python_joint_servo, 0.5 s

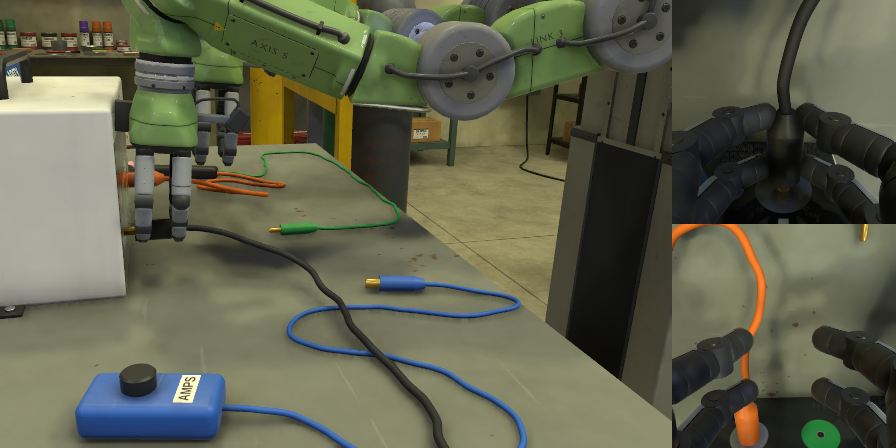R joints -10 -9 76 49 120 146 41, 527 -120 106, 7 0 -100, 0 100 0, 35, tips 18 -26 147, 18 25 146, -18 25 146, -18 -25 147. L joints -14 19 41 51 129 134 54, 604 70 64, 9 0 -100, 0 100 0, 9, tips 19 13 145, 18 -12 145, -18 -15 146, -18 17 146. Torso joints 747. Base. Camera 607 765 293, -27 -91 -31, -96 28 3
right.servo_j([-0.179, -0.156, 1.330, 0.856, 2.102, 2.552, 0.715])
right.gripper.move(0.035)
right.move_thumb(0.018, -0.026, 0.147)
right.move_index(0.018, 0.025, 0.146)
right.move_middle(-0.018, 0.025, 0.146)
right.move_ring(-0.018, -0.025, 0.147)
left.servo_j([-0.249, 0.326, 0.722, 0.887, 2.249, 2.345, 0.940])
left.gripper.move(0.009)
left.move_thumb(0.019, 0.013, 0.145)
left.move_index(0.018, -0.012, 0.145)
left.move_middle(-0.018, -0.015, 0.146)
left.move_ring(-0.018, 0.017, 0.146)
torso.move(0.747)
base.move(0.000, 0.000, 0.000)

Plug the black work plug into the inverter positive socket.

right.servo_j([-0.178, -0.148, 1.323, 0.851, 2.105, 2.550, 0.716])
right.move_middle(-0.018, 0.026, 0.146)
left.servo_j([-0.244, 0.393, 0.669, 0.851, 2.276, 2.305, 0.963])
left.gripper.move(0.000)
left.move_thumb(0.018, -0.011, 0.131)
left.move_index(0.018, 0.023, 0.124)
left.move_middle(-0.018, 0.022, 0.123)
left.move_ring(-0.018, -0.021, 0.123)
